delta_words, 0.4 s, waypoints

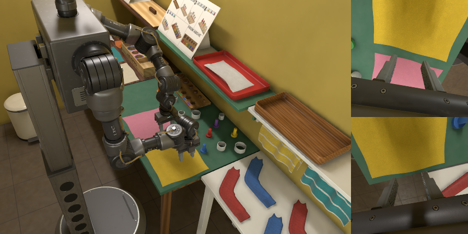R 103 1029 899, 5 100 3, 88 -6 48, 50. L 4 1030 1083, 5 100 3, -88 6 -48, 50. Base. Camera 1155, 3 66 75, 100 -5 0

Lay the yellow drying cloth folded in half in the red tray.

R left 1 down 112 near 7 tipnear 2 tipleft 3 L left 1 down 112 near 6 tipnear 2 tipleft 3 B500500500
